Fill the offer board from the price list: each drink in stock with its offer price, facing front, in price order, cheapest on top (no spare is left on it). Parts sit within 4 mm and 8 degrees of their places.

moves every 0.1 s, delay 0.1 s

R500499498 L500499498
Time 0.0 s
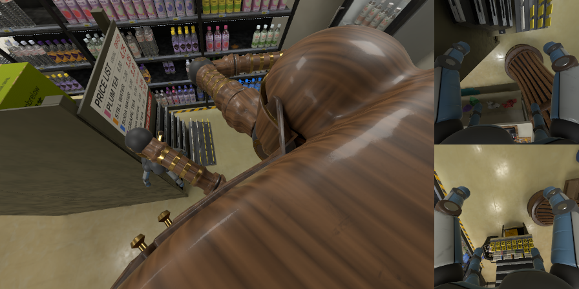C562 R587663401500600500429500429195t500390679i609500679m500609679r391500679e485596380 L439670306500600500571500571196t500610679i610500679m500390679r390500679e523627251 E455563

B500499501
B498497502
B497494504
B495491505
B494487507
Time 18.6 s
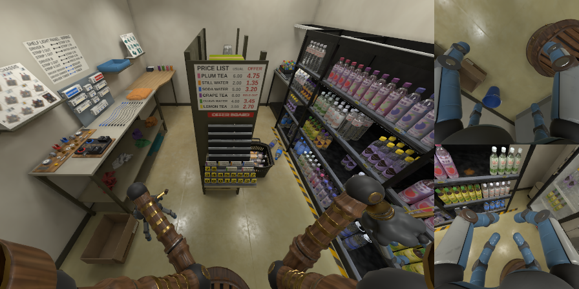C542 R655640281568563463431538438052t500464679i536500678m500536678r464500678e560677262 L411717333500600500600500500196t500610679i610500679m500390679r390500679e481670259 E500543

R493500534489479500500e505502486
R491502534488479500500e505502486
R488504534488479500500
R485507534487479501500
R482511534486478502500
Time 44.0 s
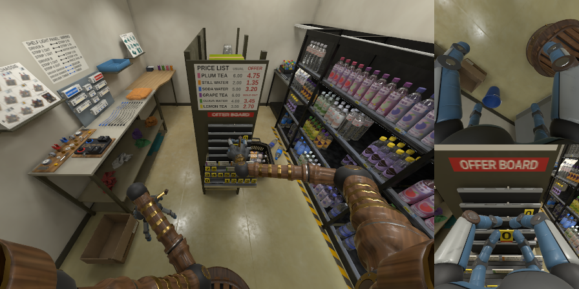C543 R533664433500527596571568481035t500474675i522500673m505528676r472495676e622610324 L411717332500600500600500500196t500610679i610500679m500390679r390500679e481669258 E500543

R527479536501500500500
R526481537
R525484538501500500500
R523488538
R518495533501499500500
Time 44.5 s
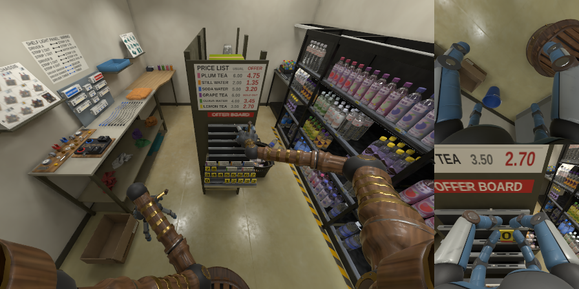C543 R548653454500525597571568482035t500474675i522500673m505528676r472495676e626600326 L411717332500600500600500500196t500610679i610500679m500390679r390500679e481669258 E500543

R513500526
R507504516501500500500
R502504509
R498503502501500500500
hold
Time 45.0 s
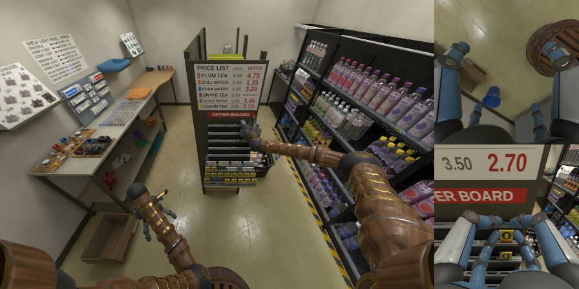C543 R555653467500524597571569483035t500474675i522500673m505528676r472495676e623599328 L411717332500600500600500500196t500610679i610500679m500390679r390500679e481669258 E500543

hold
R499499499
hold
hold
R499501500498500500500
R498502501497499501500
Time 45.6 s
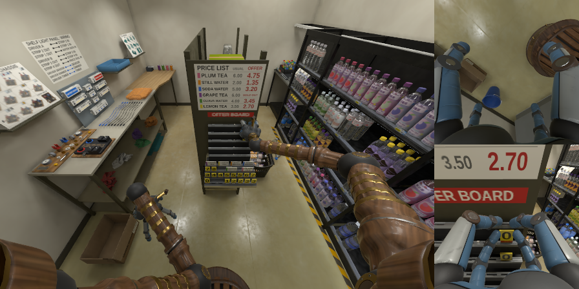C543 R554654467500524597571569483035t500474675i522500673m505528676r472495676e622599328 L411717332500600500600500500196t500610679i610500679m500390679r390500679e481669258 E500543

R498502502
R499504502499500500500
R499505500
R499505498
R499505498
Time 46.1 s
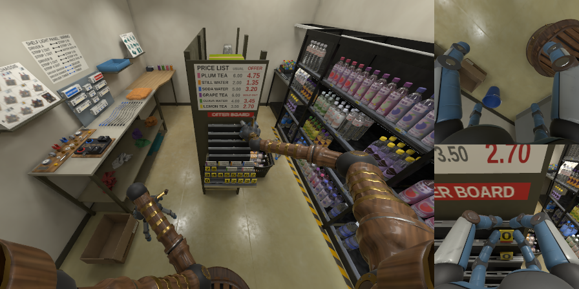C543 R554657468499526596570569482035t500474675i522500673m505528676r472495676e621599329 L411717332500600500600500500196t500610679i610500679m500390679r390500679e481669258 E500543

R499505499
R499503499
hold
hold
hold
hold
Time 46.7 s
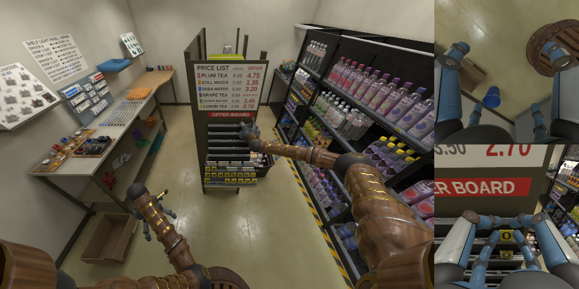C543 R554659468499526596570569482035t500474675i522500673m506528676r472495676e621601329 L411717332500600500600500500196t500610679i610500679m500390679r390500679e481669258 E500543

R498499498
hold
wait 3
R499498498t500499500i501500501m496493497r507504497
R499497497t500496502i507500503m496499500r501504500
R499496495t500491503i513500505m496506502r494504502
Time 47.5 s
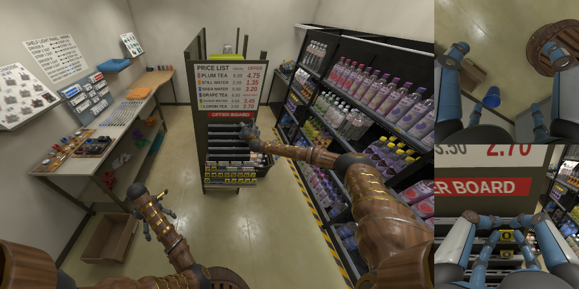C543 R554659468499526596570569482035t500474675i522500673m506528676r472495676e621601329 L411717332500600500600500500196t500610679i610500679m500390679r390500679e481669258 E500543

R498496490t500492504i513500505m496508503r492504503
R496499483t500494502m495508502r492505502
R493504476499500500500t500498501m497504501r496502501
R488513469
R484520465499500500500
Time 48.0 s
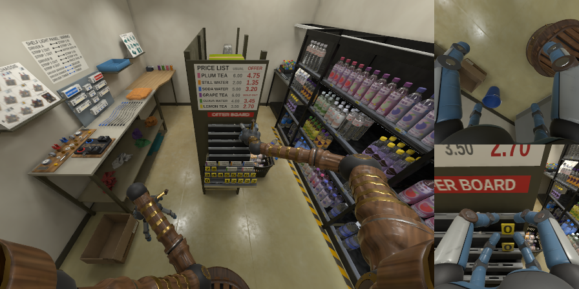C543 R552660460499527596570569481052t500464679i536500679m500536679r464500679e625602326 L411717332500600500600500500196t500610679i610500679m500390679r390500679e481669258 E500543

R482524463499500499500
R481526463499501499500
R481527463499501500500
R481527463498500500500
R482527464
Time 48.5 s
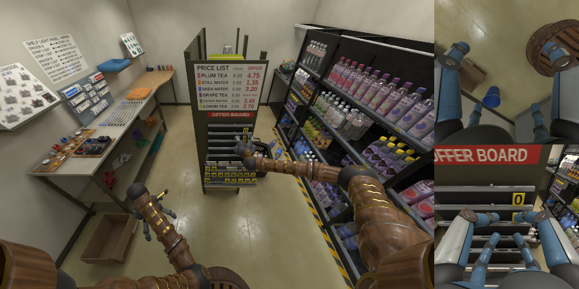C543 R544673442499529596570568480052t500464679i536500679m499536679r464500679e625611321 L411717332500600500600500500196t500610679i610500679m500390679r390500679e481669258 E500543

R481528465499500500500
R481528465499500500500
R481528465499500499500
R481530465498500499500
R480530466e487526490
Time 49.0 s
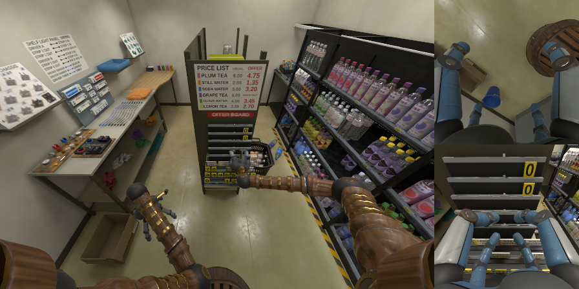C543 R534688423499532595571567478052t500464679i536500679m499536679r464500679e621623317 L411717332500600500600500500196t500610679i610500679m500390679r390500679e481669258 E500543

R481529467499501500500
R481530466499501500500
R481531467499500500500
R481532469498500500500
R484528475
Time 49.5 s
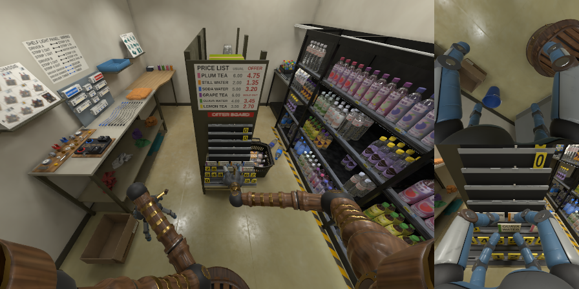C543 R524705405500534594571567476052t500464679i536500679m499536679r464500679e614636311 L411717332500600500600500500196t500610679i610500679m500390679r390500679e481669259 E500543

R488523480498500499500
R492516488m501500500
R495511495499500500500
R498506498
R499501498499500500500
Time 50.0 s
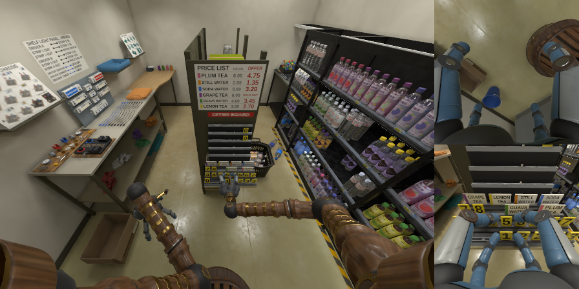C543 R518717396500536593571566474052t500464679i536500679m500536679r464500679e608643309 L411717332500600500600500500196t500610679i610500679m500390679r390500679e481670259 E500543

hold
hold
R500503506
R500506512
R500506511
